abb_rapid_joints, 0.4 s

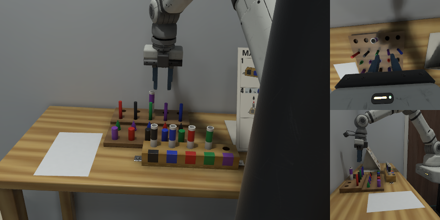R joints -17 38 80 -3 57 22, 678 176 141, 11 -1 -99, -6 -100 1, 31. Torso joints 417. Base. Camera -177 219 463, 90 -6 -43, -4 -100 4
MoveAbsJ [-16.8,37.8,79.7,-2.9,56.9,21.6], vmax, fine, tool0;
g_MoveTo 30.7;
Set_torso [417.3];
Set_base [0.0,0.0,0.0];

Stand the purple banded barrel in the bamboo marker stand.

MoveAbsJ [-18.0,47.0,65.0,-2.9,62.1,22.5], vmax, fine, tool0;
